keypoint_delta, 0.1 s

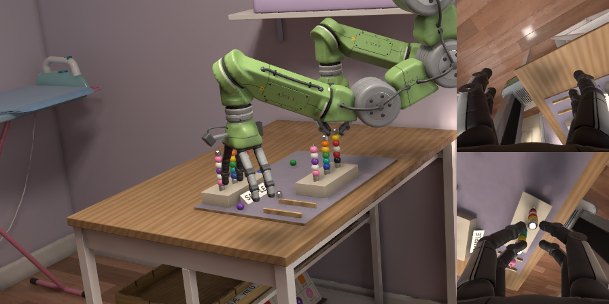R 233 521 1993, 0 100 0, 99 0 -15, 20, tips 18 -18 146, 18 18 147, -18 18 146, -18 -19 147. L -14 519 1580, 1 100 0, -43 0 90, 126, tips 18 74 147, 18 -74 147, -18 -74 147, -18 74 147. Base. Camera 676, -3 27 96, 99 11 0

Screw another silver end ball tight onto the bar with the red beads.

R509500501498501479502500523t500500500i500500500m500500500r500500500 L500500500500500500500500500 B500500500
